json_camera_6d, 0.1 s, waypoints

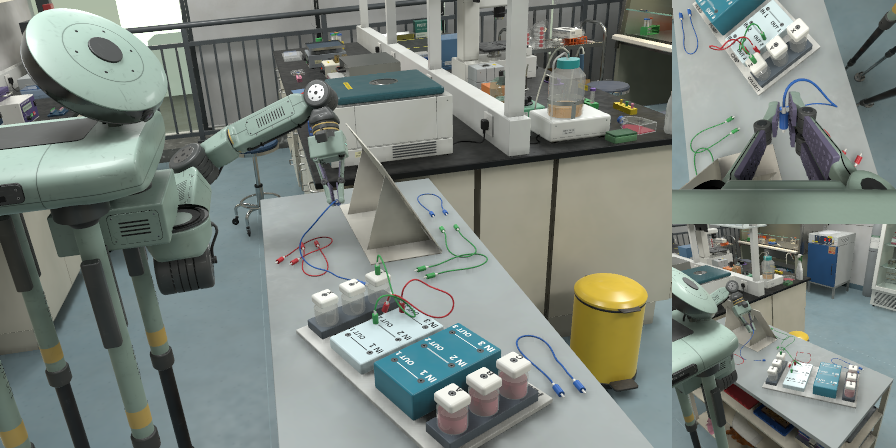R -1 -63 1434, 14 97 -18, -97 17 17, 11. Base. Camera 750, -8 -91 -41
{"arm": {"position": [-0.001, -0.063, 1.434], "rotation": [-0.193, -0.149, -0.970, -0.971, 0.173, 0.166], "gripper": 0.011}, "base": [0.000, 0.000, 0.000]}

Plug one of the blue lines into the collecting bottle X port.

{"arm": {"position": [-0.007, -0.008, 1.368], "rotation": [-0.180, -0.321, -0.930, -0.982, 0.115, 0.151], "gripper": 0.009}, "base": [0.000, 0.000, 0.000]}
